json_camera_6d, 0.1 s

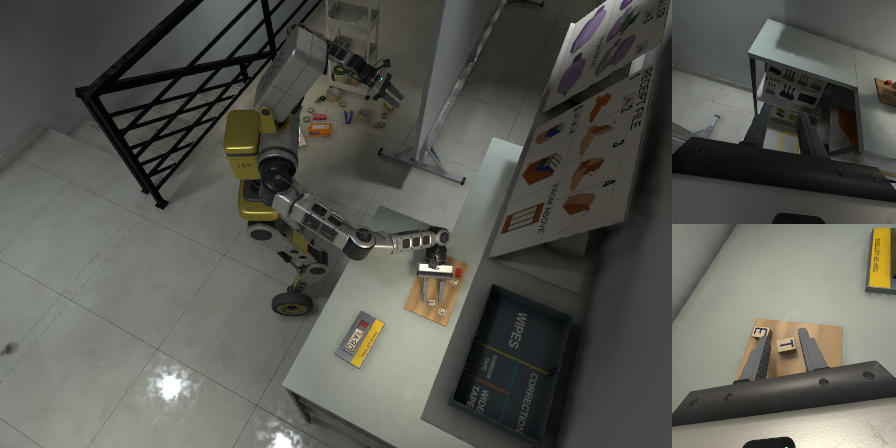R 317 246 1468, -5 99 11, -100 -6 7, 39. L 238 -468 1695, 78 54 31, -37 80 -47, 36. Base. Camera 1439, -3 -52 -85
{"right": {"position": [0.317, 0.246, 1.468], "rotation": [-0.081, 0.109, -0.991, -0.995, -0.063, 0.075], "gripper": 0.039}, "left": {"position": [0.238, -0.468, 1.695], "rotation": [0.507, -0.255, -0.824, -0.368, 0.800, -0.474], "gripper": 0.036}, "base": [0.000, 0.000, 0.000]}

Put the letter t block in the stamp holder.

{"right": {"position": [0.318, 0.253, 1.476], "rotation": [-0.081, 0.109, -0.991, -0.995, -0.061, 0.075], "gripper": 0.039}, "left": {"position": [0.238, -0.468, 1.695], "rotation": [0.507, -0.255, -0.824, -0.368, 0.800, -0.474], "gripper": 0.036}, "base": [0.000, 0.000, 0.000]}
